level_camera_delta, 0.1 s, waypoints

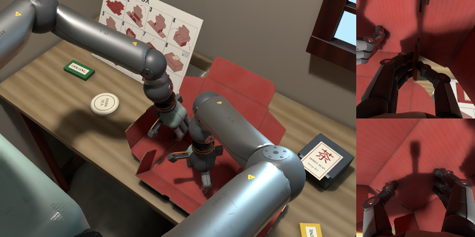R 57 970 561, 0 100 1, -22 -1 98, 77, tips 0 -49 145, 23 46 146, 0 46 146, -23 46 146. L -10 925 697, 21 97 14, -76 7 64, 0, tips 0 9 145, 23 -9 147, 0 -6 147, -23 -5 146. Base. Camera 990, -1 78 63, 100 1 0

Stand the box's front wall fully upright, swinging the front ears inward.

R503516496502501501503t500498502i500505501m500501501r500499500 L488514485503501498500t500486494i500508497m500509496r500504498 B500500500
